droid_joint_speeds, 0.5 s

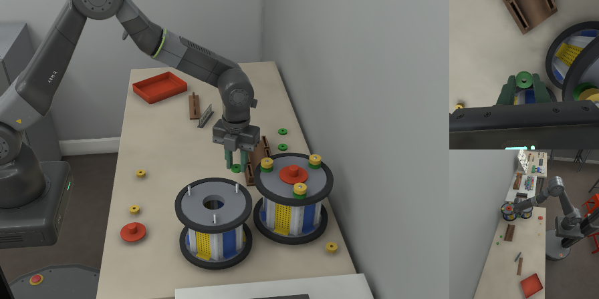R joints -6 49 73 0 57 123, 634 -4 126, 0 0 -100, 89 -46 0, 28. Torso joints 445. Base. Camera 545 -994 903, 5 81 -59, 100 -7 -2

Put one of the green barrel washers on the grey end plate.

[0.32, -0.19, -0.09, 0.00, 0.28, -0.32, 1.00, 0.000, 0.000, 0.000, 0.000]
